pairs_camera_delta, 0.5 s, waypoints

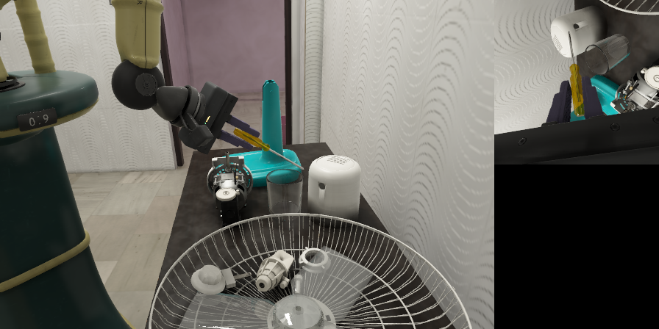R 3 -50 658, 75 32 58, -49 85 16, 16. Camera 1181, -6 -91 -41

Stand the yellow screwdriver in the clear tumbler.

position x=+33 y=-29 z=+8 rotation rx=+37.8 ry=+5.3 rz=+29.6 grip=-16
